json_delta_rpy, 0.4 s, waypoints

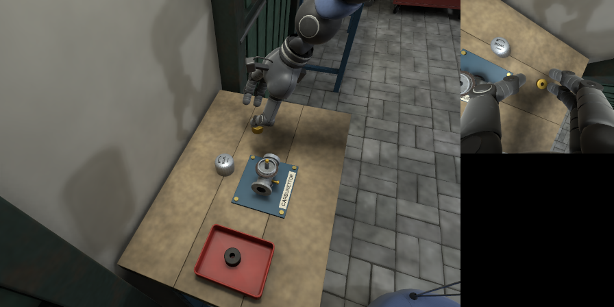R 800 -167 117, 43 5 -90, 49 -85 19, 42, tips 0 -33 176, 15 31 178, -15 31 178. Camera 589 299 599, 33 -52 -79, -89 -45 -8

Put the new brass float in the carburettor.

{"arm": {"position": {"x": 9.9, "y": -33.8, "z": -42.5}, "rotation": {"roll": -0.4, "pitch": -0.7, "yaw": -3.5}, "thumb": {"thumb_x": 0.0, "thumb_y": 0.0, "thumb_z": -0.1}, "index": {"index_x": 0.0, "index_y": 0.7, "index_z": 0.1}, "middle": {"middle_x": 0.0, "middle_y": 0.5, "middle_z": 0.0}}}
